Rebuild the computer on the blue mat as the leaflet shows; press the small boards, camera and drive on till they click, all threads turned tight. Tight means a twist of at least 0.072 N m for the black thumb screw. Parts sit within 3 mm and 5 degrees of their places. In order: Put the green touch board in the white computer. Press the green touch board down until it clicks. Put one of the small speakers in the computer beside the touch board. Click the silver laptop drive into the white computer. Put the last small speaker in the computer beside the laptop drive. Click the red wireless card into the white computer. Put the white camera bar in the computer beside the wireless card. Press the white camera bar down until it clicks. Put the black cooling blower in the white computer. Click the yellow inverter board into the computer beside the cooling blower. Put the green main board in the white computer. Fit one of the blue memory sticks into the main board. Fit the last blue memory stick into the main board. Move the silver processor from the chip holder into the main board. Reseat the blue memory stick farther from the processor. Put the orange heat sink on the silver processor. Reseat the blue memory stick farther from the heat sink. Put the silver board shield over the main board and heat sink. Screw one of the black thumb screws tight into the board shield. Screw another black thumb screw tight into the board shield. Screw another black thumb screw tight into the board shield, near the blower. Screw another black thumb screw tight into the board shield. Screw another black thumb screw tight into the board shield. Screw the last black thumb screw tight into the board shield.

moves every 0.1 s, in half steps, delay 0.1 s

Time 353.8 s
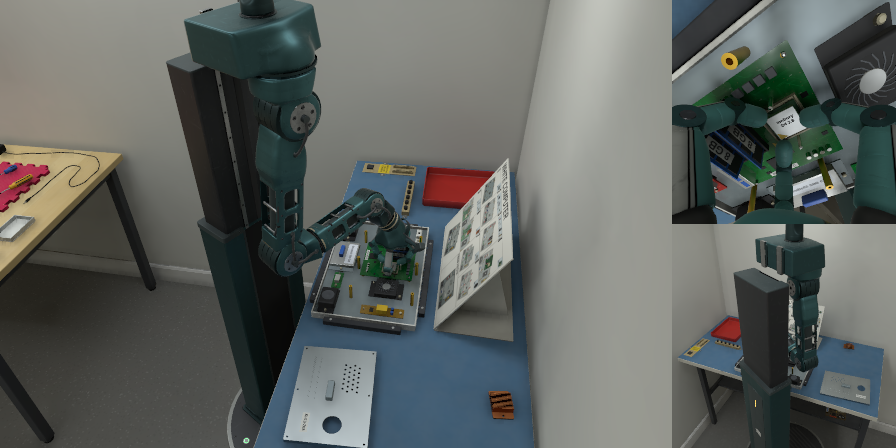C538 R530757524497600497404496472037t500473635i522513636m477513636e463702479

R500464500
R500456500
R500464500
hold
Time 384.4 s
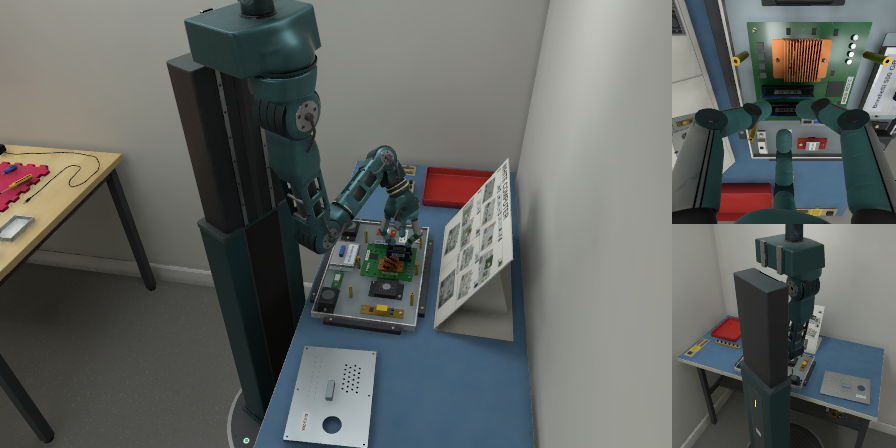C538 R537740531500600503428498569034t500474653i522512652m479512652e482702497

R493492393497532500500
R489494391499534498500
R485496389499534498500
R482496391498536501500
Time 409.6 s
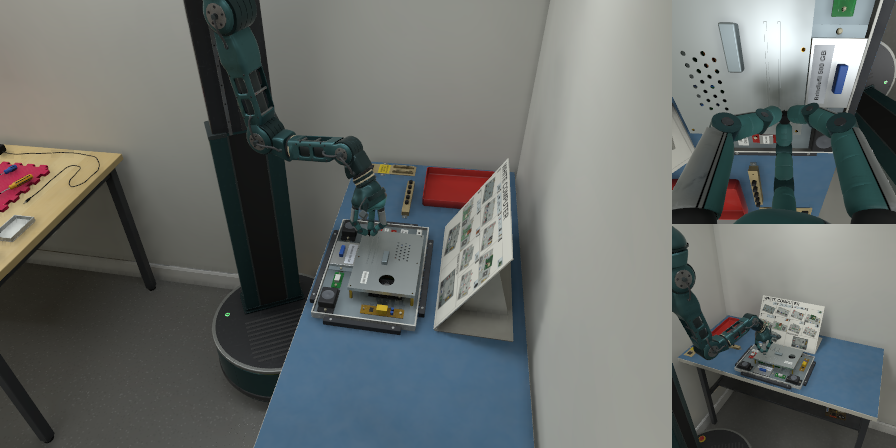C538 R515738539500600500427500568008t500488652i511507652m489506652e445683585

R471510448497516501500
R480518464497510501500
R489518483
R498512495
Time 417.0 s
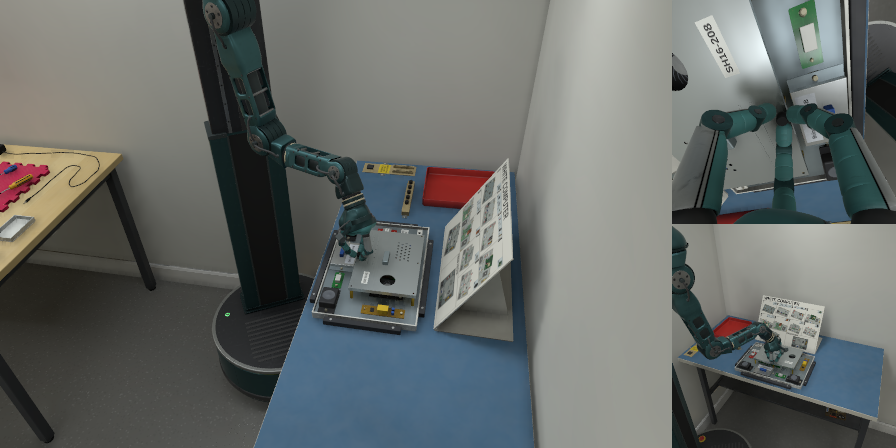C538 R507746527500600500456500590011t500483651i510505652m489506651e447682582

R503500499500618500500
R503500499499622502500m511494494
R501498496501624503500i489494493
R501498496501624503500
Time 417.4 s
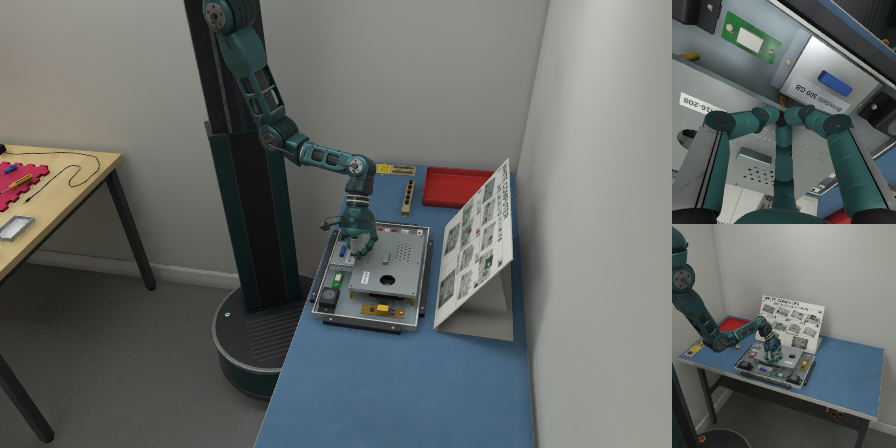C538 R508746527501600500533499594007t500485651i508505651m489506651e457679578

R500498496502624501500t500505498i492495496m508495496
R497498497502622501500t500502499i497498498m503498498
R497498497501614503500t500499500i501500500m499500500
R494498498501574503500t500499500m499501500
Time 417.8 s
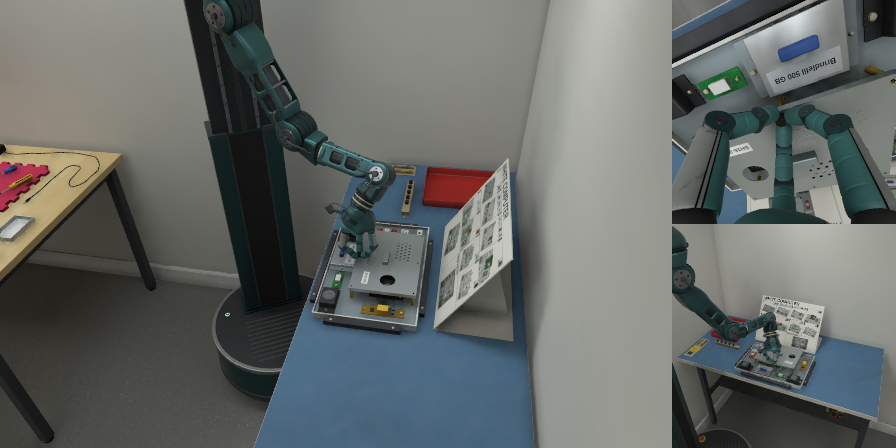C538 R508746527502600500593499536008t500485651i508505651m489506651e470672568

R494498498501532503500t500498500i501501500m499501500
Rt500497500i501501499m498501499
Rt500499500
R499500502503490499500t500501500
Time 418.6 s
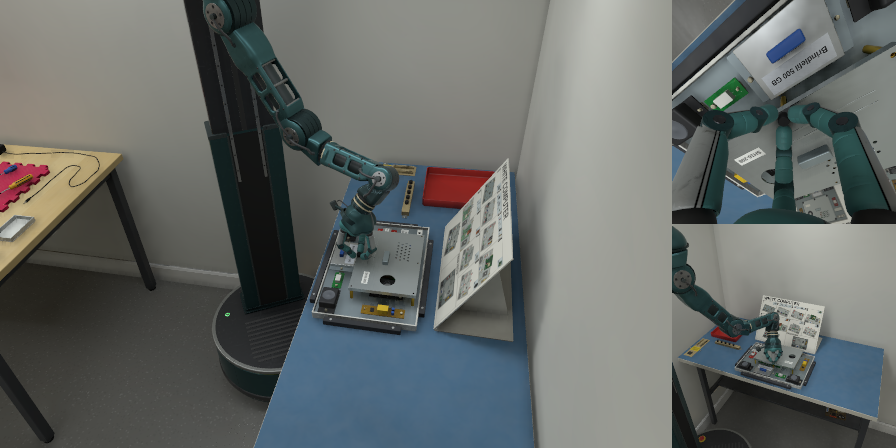C538 R508746527501600501594499534014t500484651i512507651m486508650e471671567

R497500501498378499500
R497500501498378499500i499499500
R500500500500378500500t500499500i502501501m499501501
R500500500500378500500t500498501i505503501m498501501
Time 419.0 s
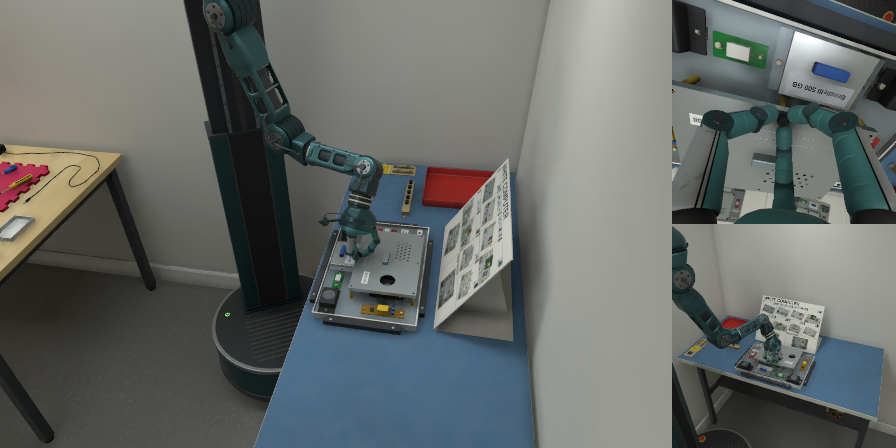C538 R508746527500600501535499594014t500484651i511507650m486508650e458679577

R500500500499386497500t500497501i505503501m498501501
R499500502499394497500t500497501i502501501m498501501
R500500500499418497500t500503501i498499501m502499501
R498500499501450498500t500503501
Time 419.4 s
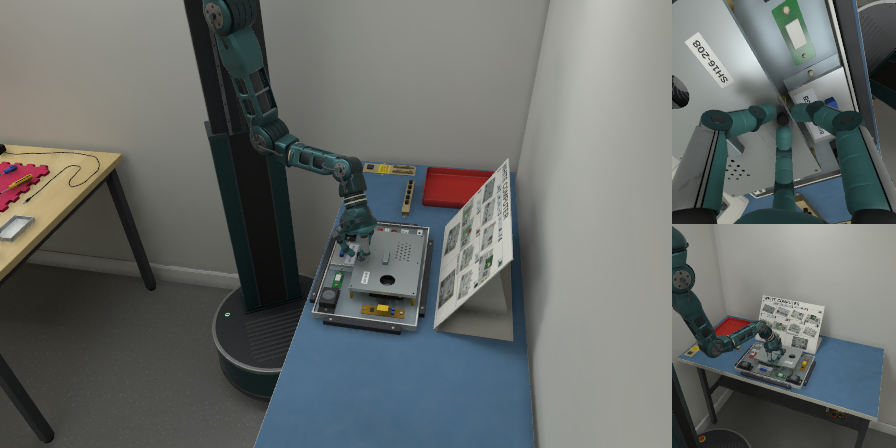C538 R508746527499600500456499590020t500481652i516509652m484509651e447682582

R501502498501482498500t500504500i496498500
R500502500501504498500t500504500i497498500m504498500
R499502502500536500500t500503499i496498499m503498499
R499502502502570501500t500507497i492495496m508495496
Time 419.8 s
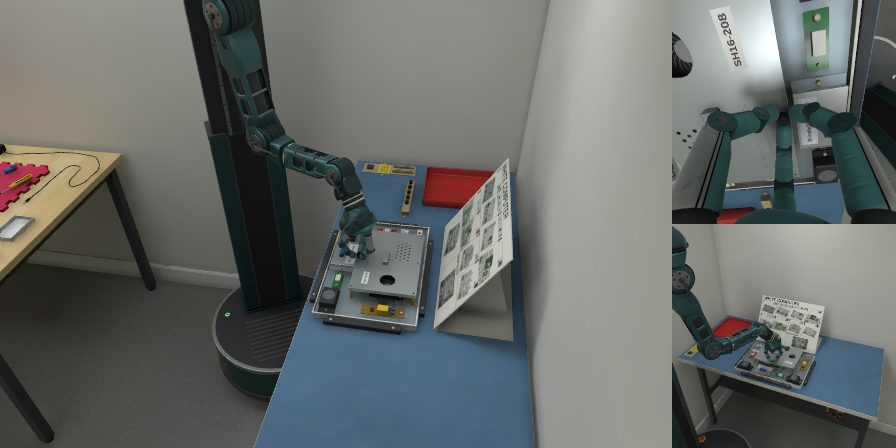C538 R508746527500600500439500579013t500485652i512507652m487508652e445683582

R499502502502596501500t500510494i488493492m512493492
R499502502500612500500
R499500502499620502500t500510495i489493493m511494494
R500500500501622503500t500510496
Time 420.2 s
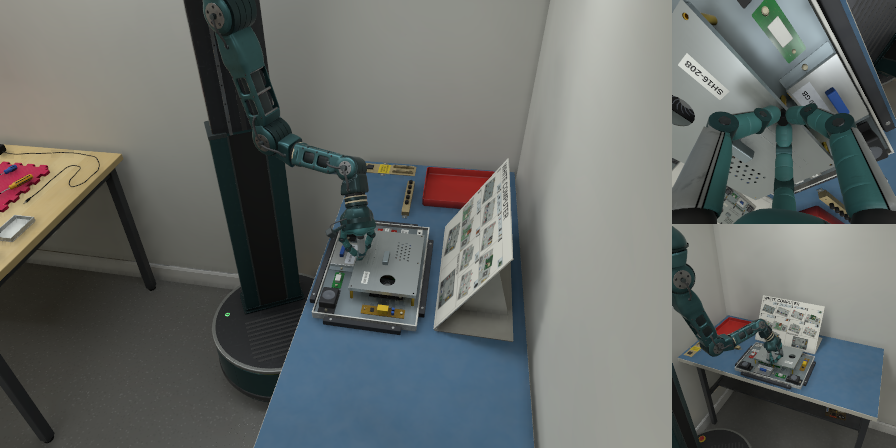C538 R508746527501600501495500600008t500487651i510506651m490506651e451681580

R500500500502624501500
R500500500500622500500
R498500499502622501500t500506497i493496496m507496496
R498500499502622501500t500501499i498499499m502499499
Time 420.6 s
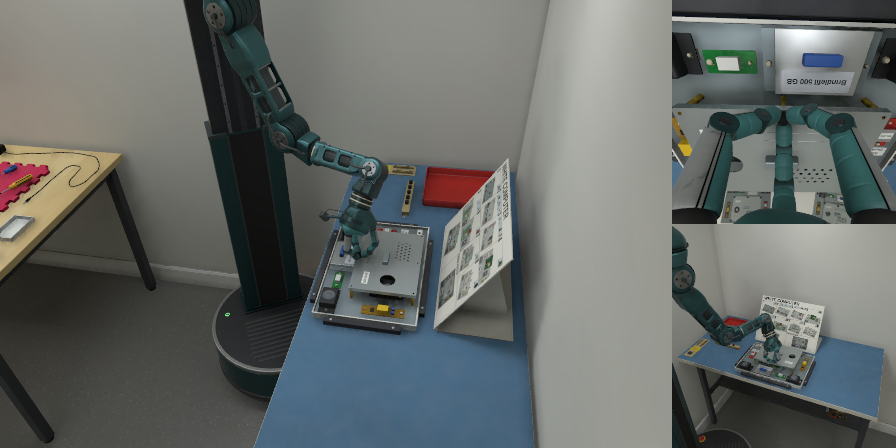C538 R508746527501600500573499568008t500487652i510506651m490506651e465675573

R497500501501594503500t500499500i501500500m499500500
R497500501501508503500t500499500i501501500m499501500
R498500499502426501500t500498500i502501500m498501500
R497500501501384498500t500497500i502501500m498501500
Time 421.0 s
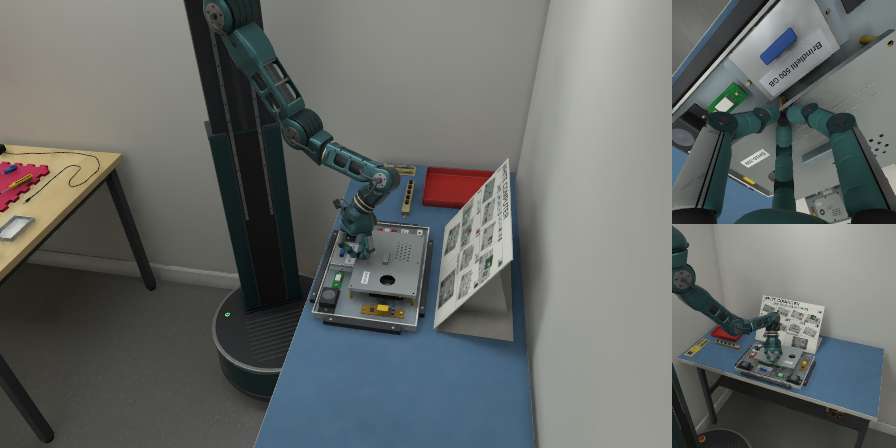C538 R508746527500600500598500520011t500486652i511506651m488507651e472670566

R499500502498376499500t500496500i503502500m497502500
R500500500498374499500t500498500m497502500
R501500498498374499500
R505500498499374497500t500501499m498501500
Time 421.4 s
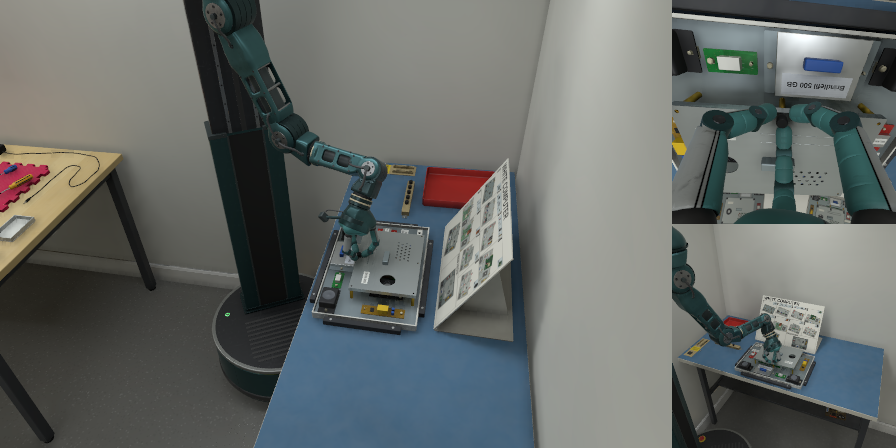C538 R507746527499600501552499585018t500481652i514508651m485508651e461678575

R513500494498376495500
R520500493498382495500t500502499
R529498496498392493500t500500501i501500501m496502502
R516502498496420499500t500502502i498499501m497502502
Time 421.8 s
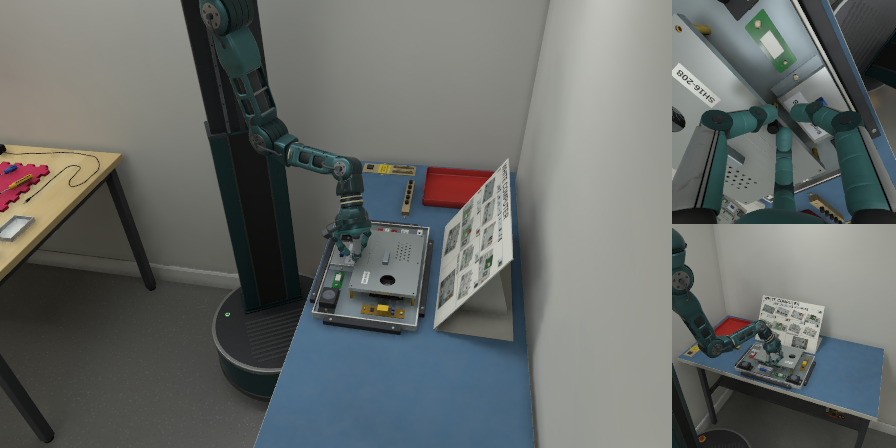C538 R506746527500600501471498596019t500483651i515509651m483510651e448682581

R504500500497454497500t500497501
R496500500499486497500t500496501i496498500
R494500500501508498500t500501500i498499499m502499500
R498502499500542500500t500508498i493496496m507496497
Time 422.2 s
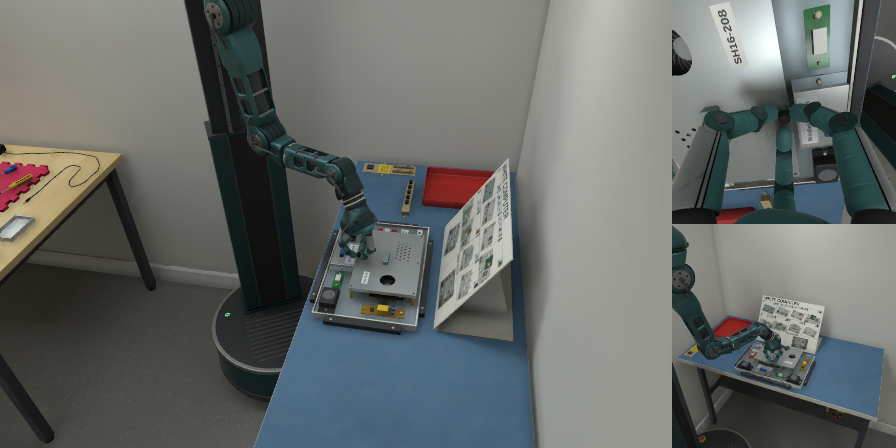C538 R508746527500600500438500579020t500482652i513508652m482511652e445683582

R504502500500576500500t500512496i489494494m513493494
R504502500500600500500t500511495i489494493m512493493
R502500501500612500500m508495496
R500500500500620500500i490494494
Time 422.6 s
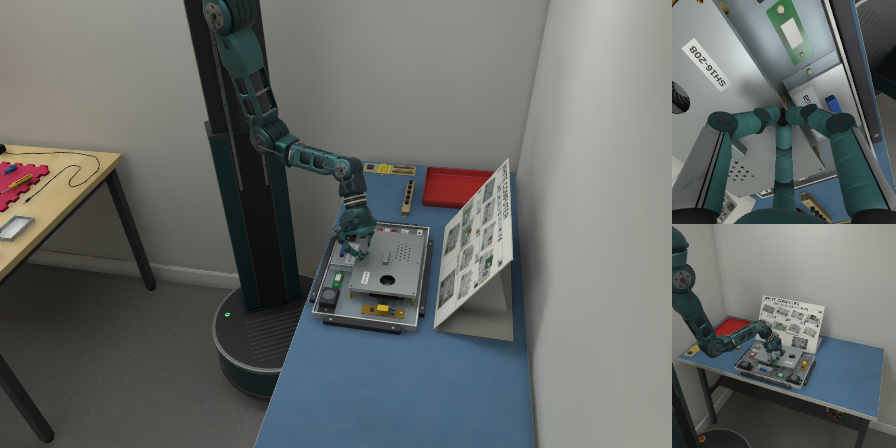C538 R508746527500600501479499598008t500487651i510505650m489507649e449682581

R500500500499624502500
R500500500501624503500
R500500500501622503500
R500500500502622501500t500505498i495497497m504498498
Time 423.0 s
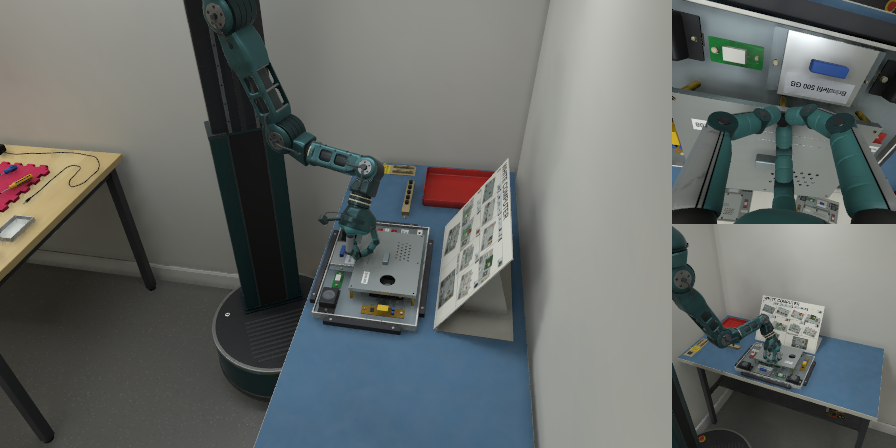C538 R508746527501600500560500580008t500487651i509505650m488507649e462677575

R498500499502622501500t500501500i499500500m501500500
R498498499502578501500t500499500i501500500m499501500
R498498499499488502500t500498500i501501500m499501500
R500500500500412500500t500497500i501501500m498501500
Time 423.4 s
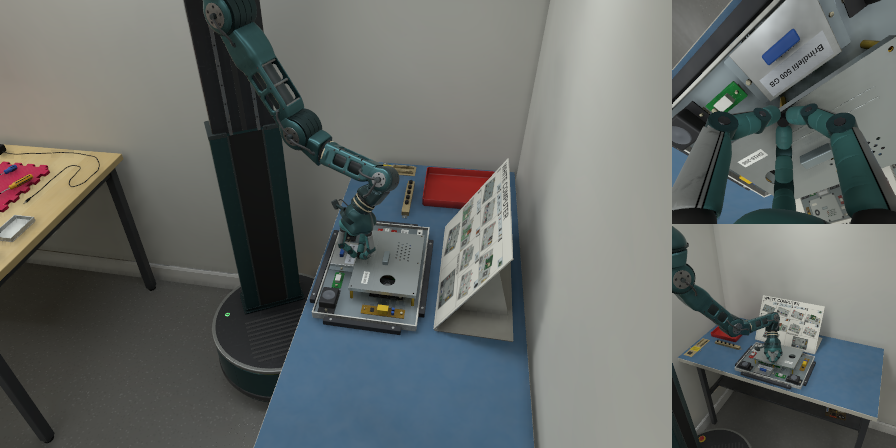C538 R508746527501600500599499516010t500486651i510506651m487507650e472669565

R500500500500382500500
R498498499500378500500
R498500499498378499500t500498500i503502500
R501500498499378497500t500498500i504502501m500500501
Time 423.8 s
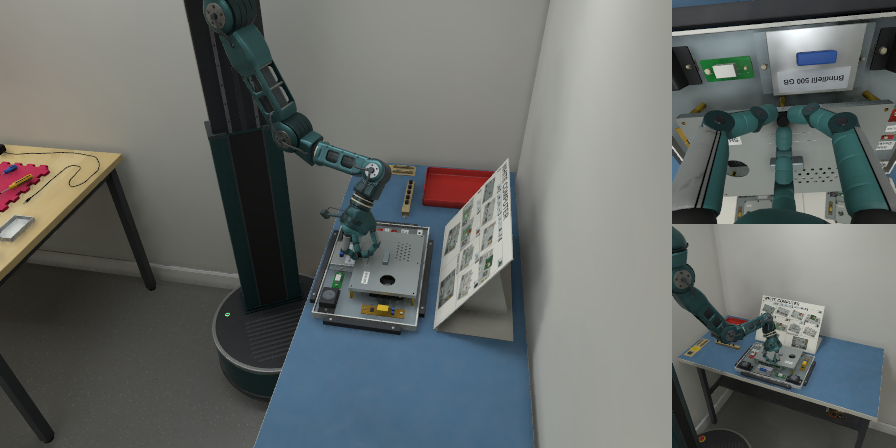C538 R507746527500600501565499576014t500483651i511507651m486508650e464676573

R508498497500376496500
R515498495498380495500t500499500
R522500493498386493500
R529500496498398493500t500500502i499500501m497502502
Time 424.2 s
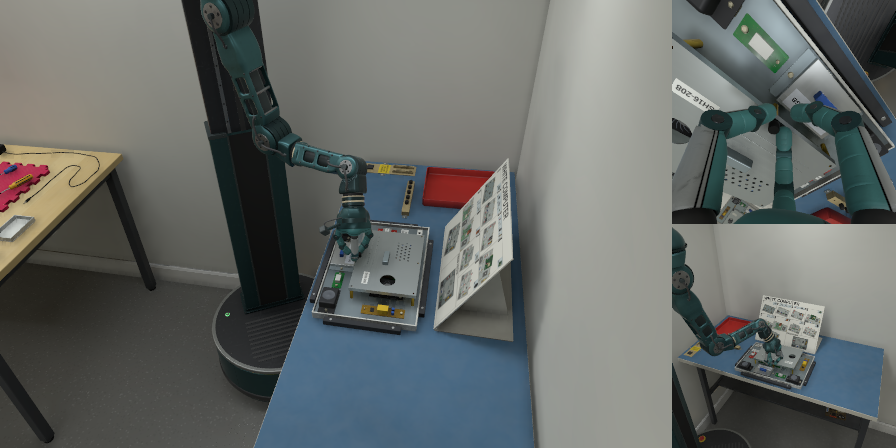C538 R504746527497600501486498599019t500482651i515509651m484509651e450682581

R509502499499430497500t500502501i498499501
R499500502499460497500t500503501i497498501
R493500502501484498500t500504500i496498500
Rt500502499i497499498m503498499
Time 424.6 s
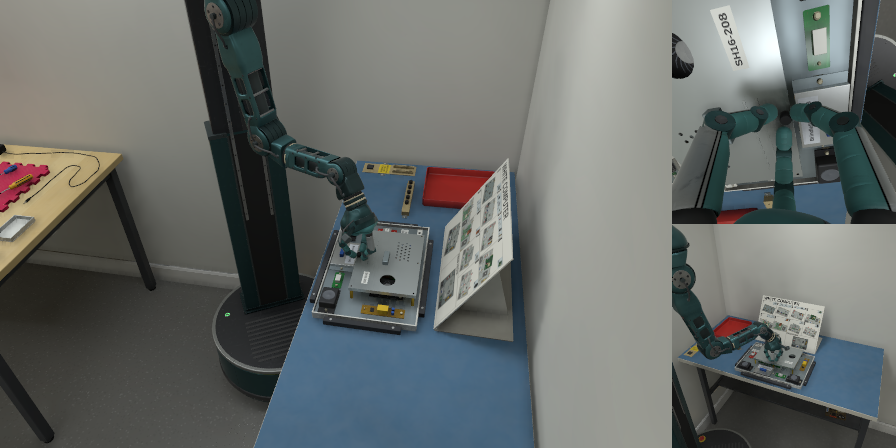C538 R508746527500600500438500578018t500483652i514508653m483510652e445683582

R500502500t500505498i493496496m509495497
Rt500509495i489494493m514492493
Ri491495495m511494495
Ri490494494
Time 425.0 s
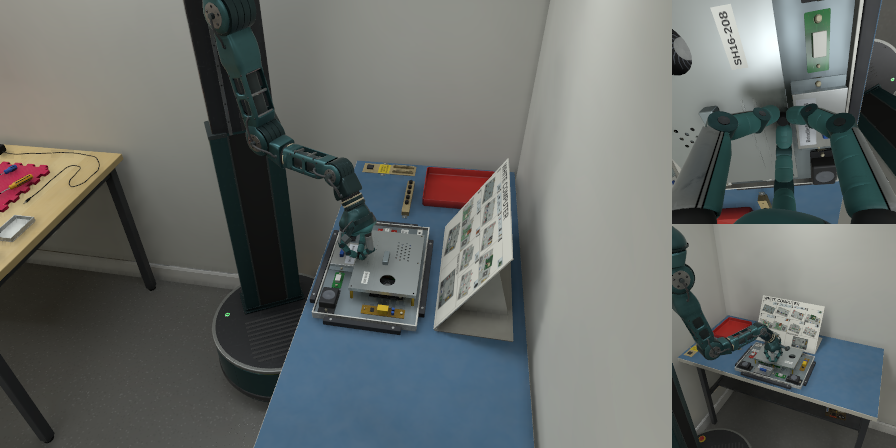C538 R508746527500600500436500577009t500486651i510506651m489507650e445683582

R500500500500504500500t500506497i491495495m505497497
R502500501500512500500
R503500499500534500500m506497497
R502500501502566501500
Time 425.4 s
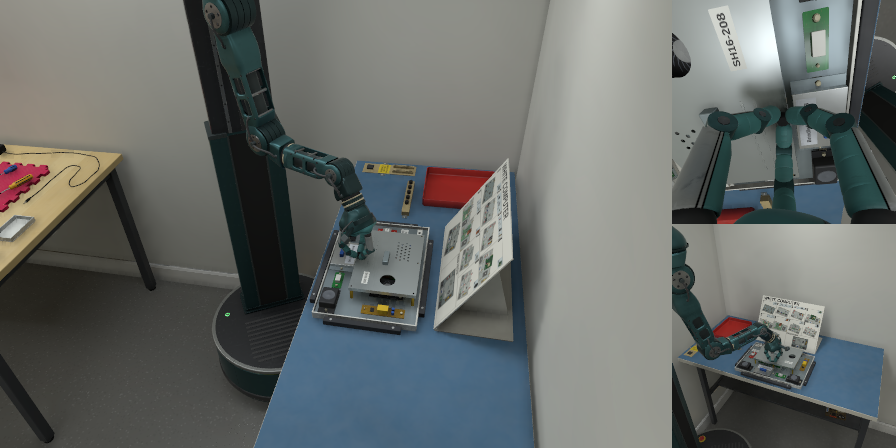C538 R508746527500600500439500579008t500487651i510506650m489506650e445683582

R502500501502594501500t500507497i491494495m507496496
R502500501500610500500t500509496i489493494m509495495
R503500499499618502500t500510495i488492492m510495494
R503500499499622502500i487492492m511494494
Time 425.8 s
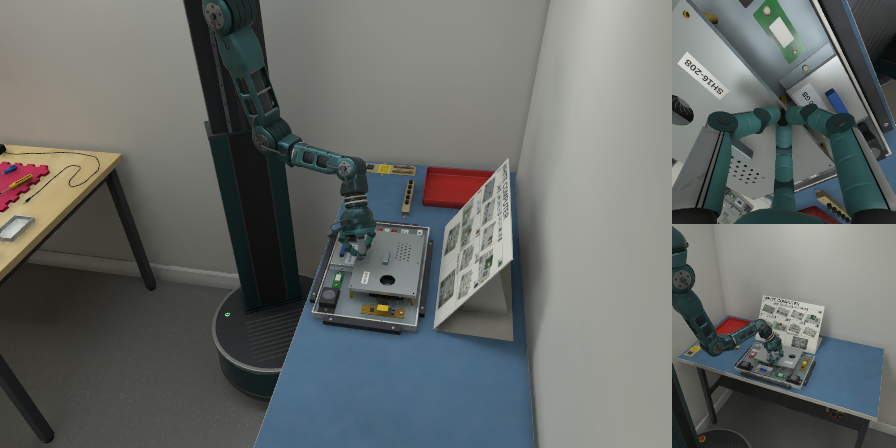C538 R508746527501600501493499600008t500487651i510506651m489506650e451681580

R503500499499624502500i487492492
R503500499499624502500i487492492
R501500498502624501500t500507497i491494495m508496496
R501500498502624501500t500502499i497498499m502499499
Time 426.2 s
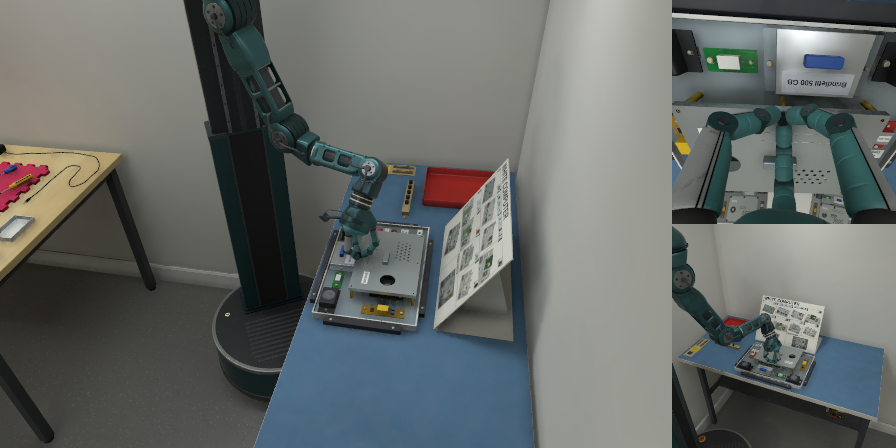C538 R508746527501600500571500570008t500487651i509505651m489506650e465676573

R499498497502600501500t500499500i501500500m499500500
R499498497501516503500t500499500i501501500m499501500
R501500498502432501500t500498500i501501500m498501500
R499500502502388501500t500498500i501501499m497501500
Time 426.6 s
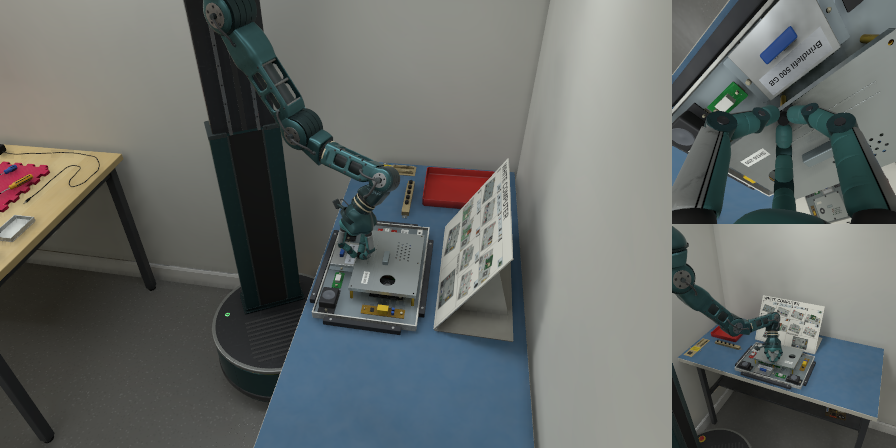C538 R508746527500600499598500520011t500486651i512507651m488507650e472670566

R497500501500378500500t500498499m498501500
R497500501500378500500
R500500500498378499500t500499500
R500500500499378497500t500499501i503501501m499501501
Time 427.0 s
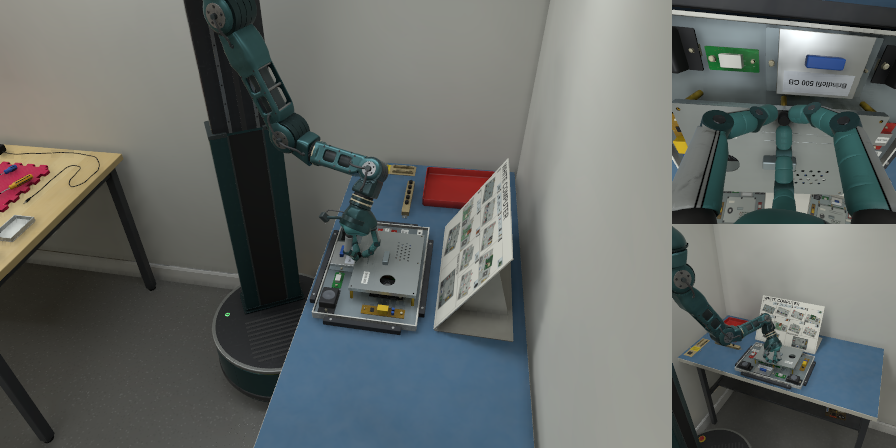C538 R508746527500600501553499585015t500483651i513507651m486508650e462677575

R499502502499380497500t500498501i503502501m498501501
R499500502499388497500t500498501i503502501m497501501
R500500500501394498500i502501501m498501501
R499500497501420498500t500503501i498499501m502499501
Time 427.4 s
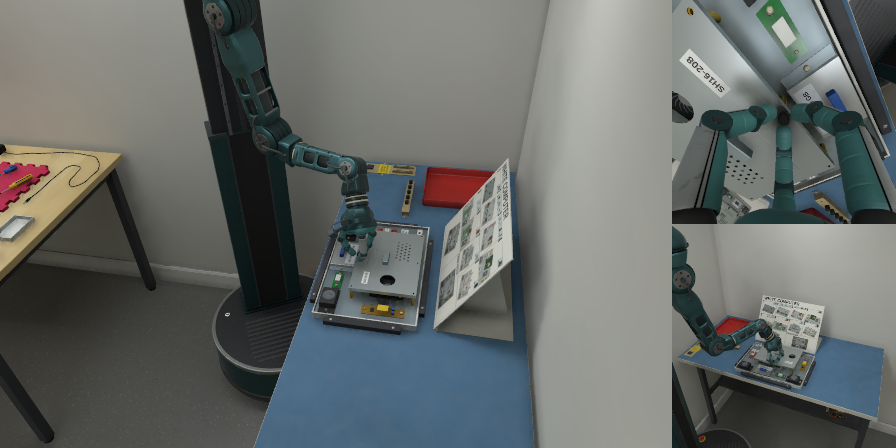C538 R508746527499600500472499596019t500482652i515509651m485509651e449682581

R499500497499454497500
Rt500504500i497498500
R500502500500506500500t500504500i496498500m504498500
R499502502502540501500t500503499i496498499m503498499
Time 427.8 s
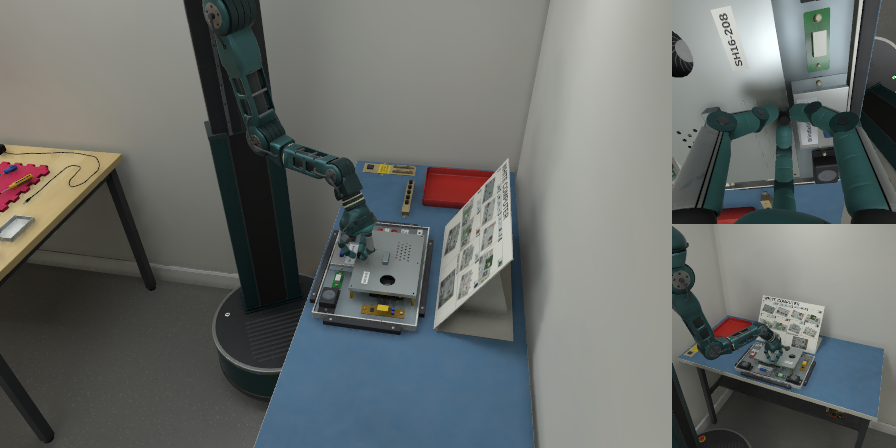C538 R508746527500600500438500578015t500485652i514508652m486508652e445683582

R499502502502576501500t500507497i491495496m509495496
R500502500500598500500t500511494i486492491m514492491
R500502500499612502500t500513494i486492491m514492491
R502500501499620502500
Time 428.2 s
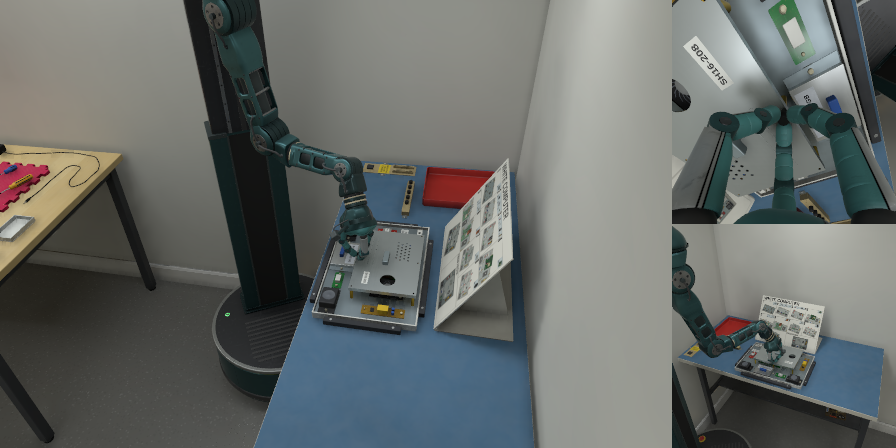C538 R508746527500600501478499597008t500487652i510506651m489506651e449682581

R500500500500622500500t500511495
R500500500500622500500
R500500500502622501500
R500500500502622501500t500506497i492495496m508495496
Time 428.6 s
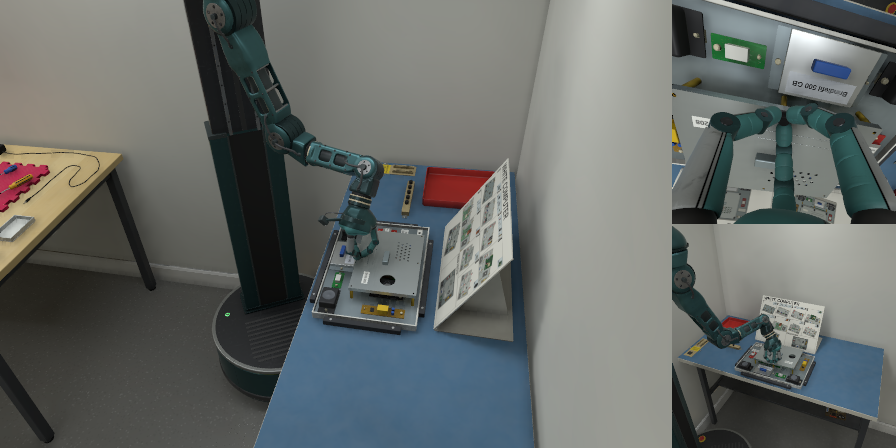C538 R508746527501600500558500581007t500488651i510506651m489506651e462677575

R500500500502622501500t500501499i499499499m501499499
R500500500502586501500t500499500i501500500m499500500
R501500498502498501500t500499500i501501500m499501500
R500500500500420500500t500498500i502501500m498501500
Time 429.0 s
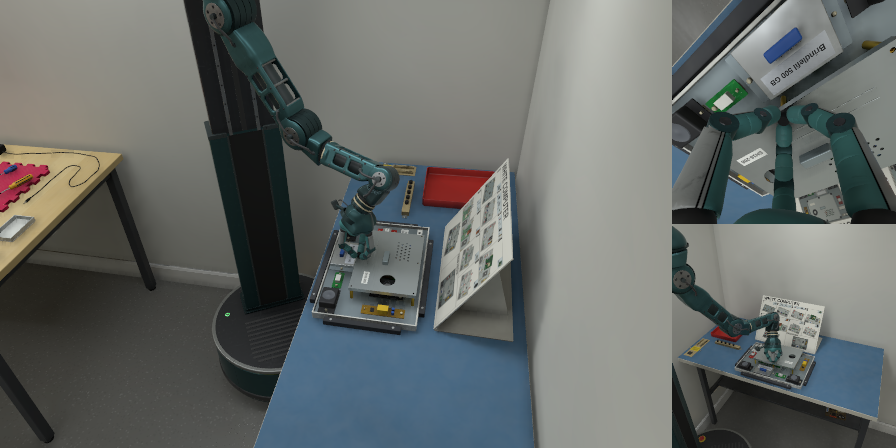C538 R508746527500600500599500516010t500487652i511506651m488507651e473669565

R499500502500382500500t500498500i502501500m498501500
R499500502498376499500t500496500i504502500m496502500
R501500498498374499500t500497500m496502500
R501500496498376499500t500499499
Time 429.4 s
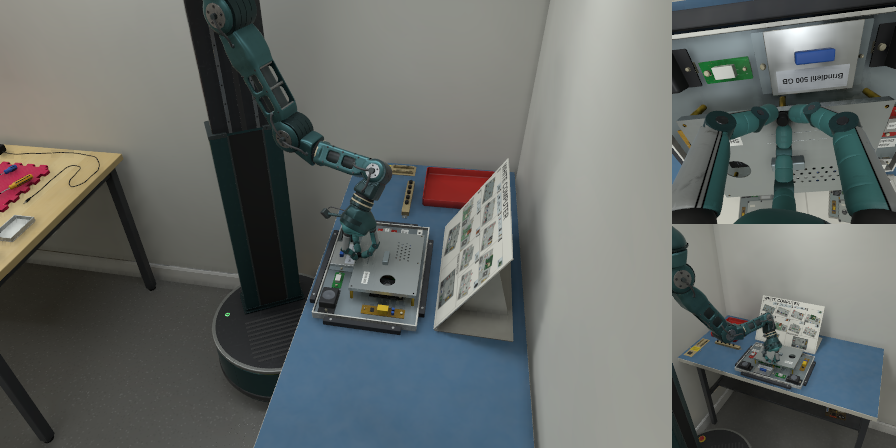C538 R508746527500600501567499574016t500483652i513508651m487508651e464676573

R508498495499376497500i501500500
R516498493498378495500t500501499
R523498492498384493500t500502499
R532498495499394491500t500500501i500500501m496502502
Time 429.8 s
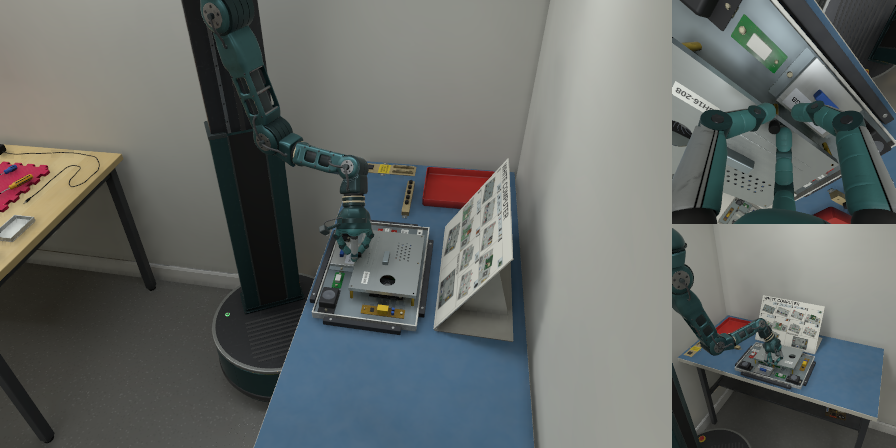C538 R504746527497600502489498599020t500482651i516509651m483510651e450682580

R513504499497424497500t500502501i498499501
R501500498497458497500i497498501
R493500502499488497500t500503501i496498500m498501501
R496500500500512500500t500503501i501500500
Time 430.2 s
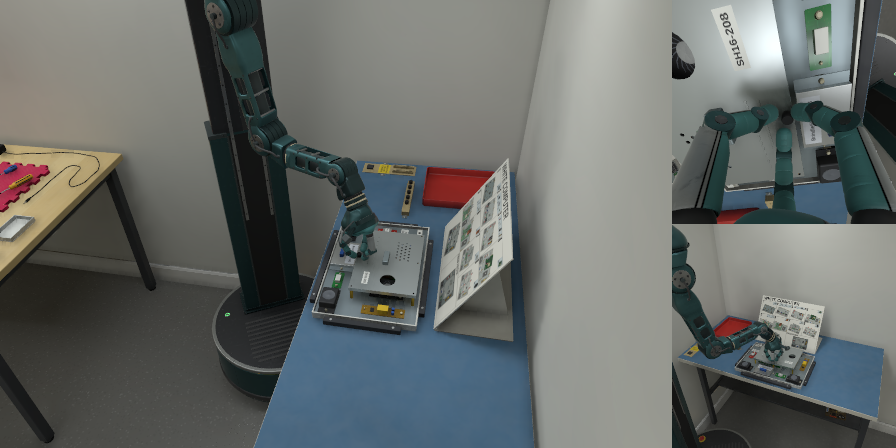C538 R509746527500600500439500579020t500484652i515509653m482511652e446683582

R500502500500548500500t500503499i494497497m506496498
R503502499502580501500t500508495i488493493m513493494
R502502501502602501500t500511493i483490490m517490491
R502500501500614500500i486492492
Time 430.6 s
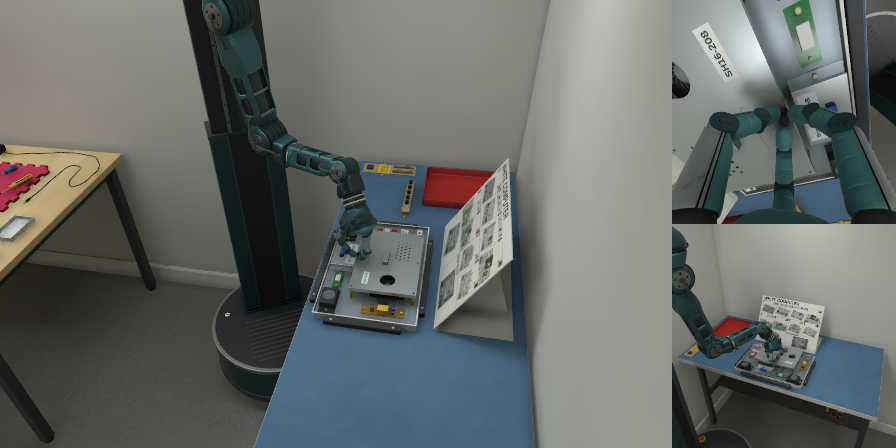C538 R508746527500600501463500593012t500487652i511506651m486508651e448682581

R502500501499618502500t500510495m509495495
R502498501499622502500
R502498501499624502500i487492492
R503498499499624502500
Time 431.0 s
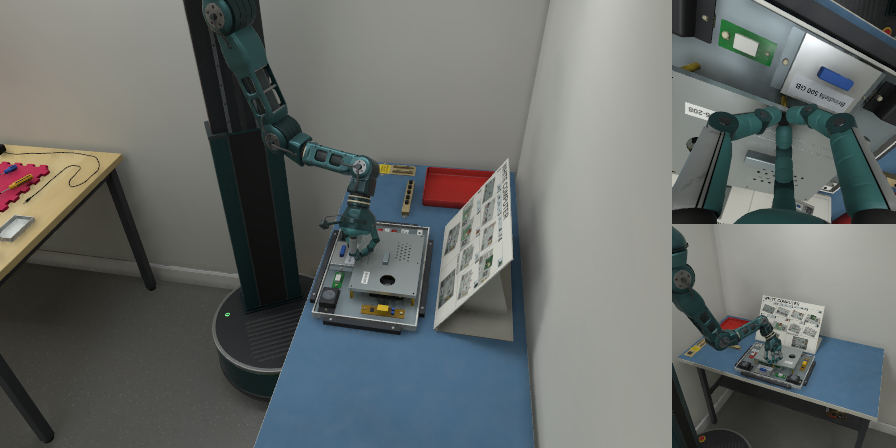C538 R508746527501600501543499590008t500488651i510506651m489507649e459678576

R503498499502622501500t500505498i493496497m504497498
R501498498502622501500t500499500i499500500m500500501
R501498498502596501500i501500500m499501500
R501498498502552501500t500499500i501501500m499501500
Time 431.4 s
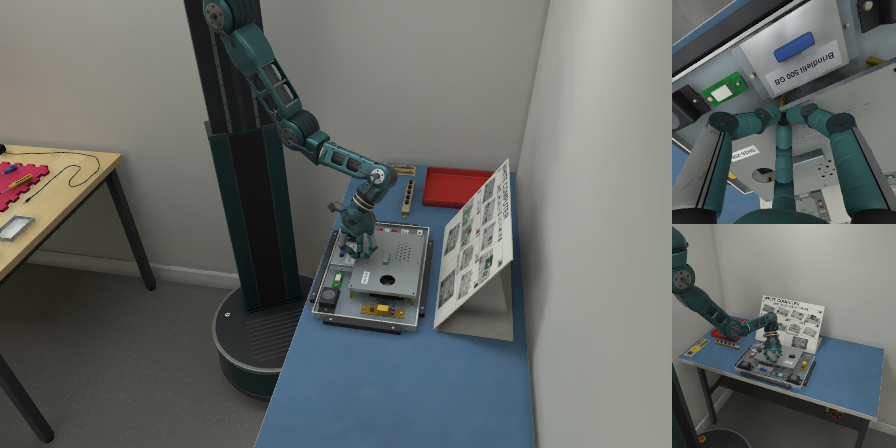C538 R508746527501600500597500526009t500487651i510506651m488507650e472670567

Rt500498499i501501499m498501499
R500500500
Rm499500500
R500500500500474500500t500499500m501499500
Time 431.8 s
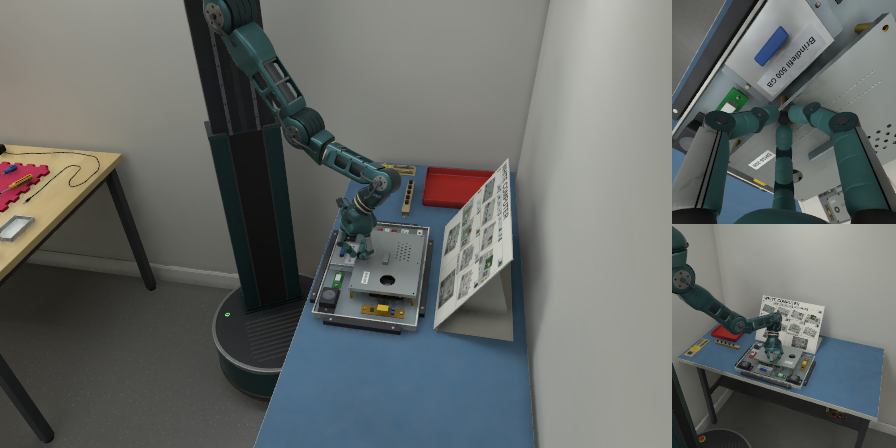C538 R508746527500600500600500503014t500485650i513507651m487508649e474668563

R502500501500428500500m502499500
R501502503500392500500
R499500502500380500500
R497500501498378499500t500498501i502501501m499500501
